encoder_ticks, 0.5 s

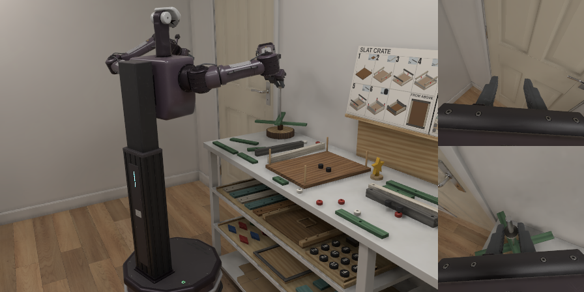R joints 102 42 -92 86 -59 -16 -59, 706 -174 291, 70 12 -71, 17 -99 0, 22. L joints 130 86 -104 107 -57 -23 -66, 602 462 422, 89 19 -42, 21 -98 0, 44. Torso joints 730. Base. Camera -1107 -1533 668, 66 68 -30, 71 -71 -4
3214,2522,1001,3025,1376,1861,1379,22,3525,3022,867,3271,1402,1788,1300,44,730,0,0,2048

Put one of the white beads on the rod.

3094,2535,927,3037,1553,1795,1332,0,3524,3022,867,3271,1403,1788,1300,44,731,0,0,2048
